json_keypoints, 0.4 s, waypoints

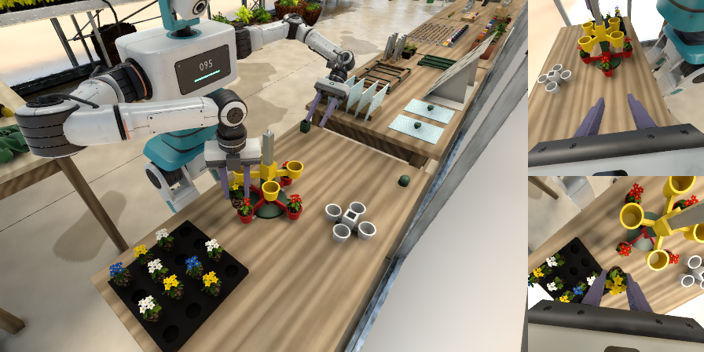R 417 -169 213, 0 -1 -100, 69 72 -1, 42. L 360 334 175, 0 -71 -71, -100 0 0, 54. Base. Camera 787 -501 749, -46 56 -69, 77 64 0
{"right": {"points": [417.5, -168.8, 333.2, 395.7, -191.7, 213.4, 438.5, -147.2, 213.0]}, "left": {"points": [359.7, 419.2, 260.1, 322.9, 334.3, 175.1, 396.9, 334.4, 175.2]}, "base": [0.0, 0.0, 0.000]}

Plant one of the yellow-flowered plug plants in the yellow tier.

{"right": {"points": [447.0, -91.0, 370.9, 430.8, -116.0, 250.9, 463.7, -66.1, 250.9]}, "left": {"points": [359.6, 419.3, 260.0, 322.9, 334.4, 175.2, 396.9, 334.5, 175.2]}, "base": [-0.2, 0.0, 0.000]}
